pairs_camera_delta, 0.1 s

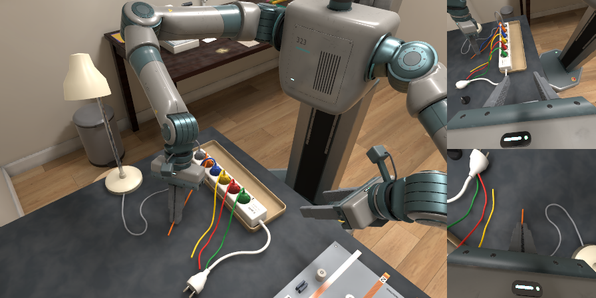R -129 185 834, -11 90 43, -94 -23 25, 3. L 215 125 701, -40 19 90, 81 -38 44, 66. Camera 708, 0 -75 -66

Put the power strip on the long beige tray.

R: position x=-16 y=+3 z=-5 rotation rx=-2.0 ry=+9.0 rz=+9.4 grip=-3 | L: position x=+0 y=+0 z=+0
